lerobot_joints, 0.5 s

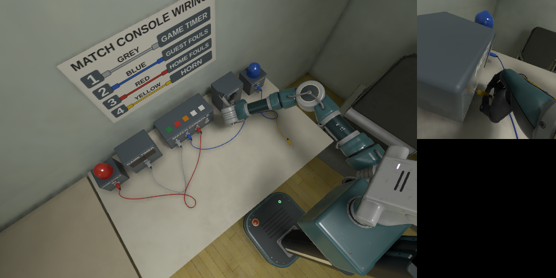R joints 92 11 -121 70 -112 89 -16, 660 -108 35, 36 -4 -93, -6 -100 2, 1, tips 18 34 106, 19 56 108, 7 45 63, -10 43 56, -22 42 51. Torso joints 616. Base. Camera 255 325 1042, 33 -20 -92, -60 -80 -4
{"j1.pos": 91.8, "j2.pos": 11.4, "j3.pos": -121.0, "j4.pos": 69.8, "j5.pos": -111.9, "j6.pos": 88.9, "j7.pos": -15.9, "grip.pos": 1, "thumb_x.pos": 18.1, "thumb_y.pos": 34.4, "thumb_z.pos": 106.1, "index_x.pos": 18.6, "index_y.pos": 55.8, "index_z.pos": 107.8, "middle_x.pos": 6.5, "middle_y.pos": 44.7, "middle_z.pos": 62.7, "ring_x.pos": -9.9, "ring_y.pos": 42.8, "ring_z.pos": 55.9, "little_x.pos": -21.7, "little_y.pos": 41.9, "little_z.pos": 50.7, "t1.pos": 615.6, "forward.pos": 0.0, "left.pos": 0.0, "turn_left.pos": 0.0}

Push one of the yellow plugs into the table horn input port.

{"j1.pos": 91.6, "j2.pos": 11.0, "j3.pos": -120.9, "j4.pos": 68.6, "j5.pos": -111.9, "j6.pos": 88.6, "j7.pos": -16.6, "grip.pos": 0, "thumb_x.pos": 19.3, "thumb_y.pos": 47.5, "thumb_z.pos": 99.6, "index_x.pos": 21.1, "index_y.pos": 43.3, "index_z.pos": 100.3, "middle_x.pos": 6.5, "middle_y.pos": 44.8, "middle_z.pos": 62.7, "ring_x.pos": -10.0, "ring_y.pos": 42.9, "ring_z.pos": 55.7, "little_x.pos": -21.4, "little_y.pos": 41.5, "little_z.pos": 51.2, "t1.pos": 615.6, "forward.pos": 0.0, "left.pos": 0.1, "turn_left.pos": 0.0}
